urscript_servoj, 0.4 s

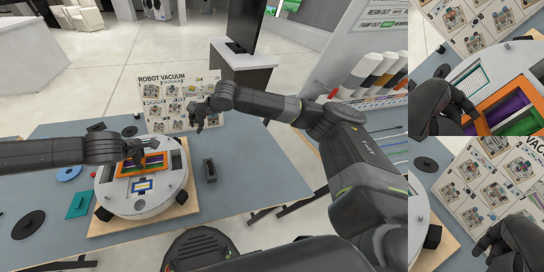R joints 83 39 -79 106 64 -65 49, 503 -65 968, -7 14 -99, 92 40 -1, 19, tips 15 23 124, 15 70 126, 7 44 74, -10 40 66, -22 39 60. L joints 100 48 -108 130 52 -77 90, 408 158 926, -7 3 -100, -100 -2 7, 22, tips 15 -21 124, 15 -70 125, 6 -45 63, -10 -43 55, -22 -42 51. Torso joints 290. Base. Head -11 46. Camera 92 -16 1379, 65 -14 -75, -20 -98 1
servoj([1.4432, 0.6830, -1.3824, 1.8545, 1.1149, -1.1276, 0.8591]) # right
rq_move(205) # right
set_thumb([0.015, 0.023, 0.124]) # right
set_index([0.015, 0.070, 0.126]) # right
set_middle([0.007, 0.044, 0.074]) # right
set_ring([-0.010, 0.040, 0.066]) # right
set_little([-0.022, 0.039, 0.060]) # right
servoj([1.7535, 0.8410, -1.8859, 2.2773, 0.9076, -1.3429, 1.5771]) # left
rq_move(197) # left
set_thumb([0.015, -0.021, 0.124]) # left
set_index([0.015, -0.070, 0.125]) # left
set_middle([0.006, -0.045, 0.063]) # left
set_ring([-0.010, -0.043, 0.055]) # left
set_little([-0.022, -0.042, 0.051]) # left
set_torso([0.290])
set_base([0.000, 0.000, 0.0000])
set_head([-0.2006, 0.8002])

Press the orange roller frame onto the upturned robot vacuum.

servoj([1.4431, 0.6831, -1.3825, 1.8536, 1.1153, -1.1271, 0.8583]) # right
rq_move(204) # right
set_index([0.015, 0.070, 0.125]) # right
set_ring([-0.010, 0.040, 0.067]) # right
set_little([-0.021, 0.039, 0.059]) # right
servoj([1.7228, 0.8534, -1.8992, 2.3026, 0.8091, -1.3390, 1.6200]) # left
rq_move(238) # left
set_thumb([0.017, -0.038, 0.120]) # left
set_index([0.018, -0.052, 0.120]) # left
set_ring([-0.010, -0.043, 0.056]) # left
set_little([-0.021, -0.041, 0.051]) # left
set_base([0.000, 0.000, 0.0002])
